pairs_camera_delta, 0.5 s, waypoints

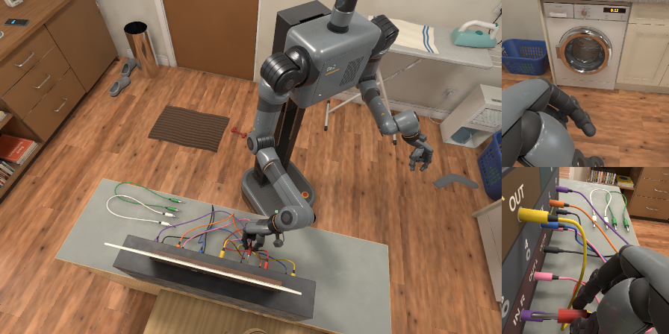R -2 284 961, -19 83 53, -87 -39 31, 2, tips 16 33 124, 24 57 125, 6 45 65, -13 42 57. L 684 1 1106, -5 91 41, -96 6 -26, 12, tips 17 -27 123, 25 -66 125, 6 -44 75, -13 -40 67. Base. Camera 1076, 5 -52 -85

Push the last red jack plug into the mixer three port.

R: position x=-2 y=+7 z=-5 rotation rx=-1.0 ry=+0.7 rz=+1.1 grip=-2 thumb thumb_x=+2 thumb_y=+7 thumb_z=-1 index index_x=-1 index_y=-7 index_z=-2 middle middle_x=+0 middle_y=+0 middle_z=+0 ring ring_x=+0 ring_y=+0 ring_z=+0 | L: position x=+0 y=+0 z=+0 thumb thumb_x=+0 thumb_y=+1 thumb_z=+0 index index_x=+0 index_y=+0 index_z=+0 middle middle_x=+0 middle_y=+0 middle_z=-1 ring ring_x=+0 ring_y=+0 ring_z=+0
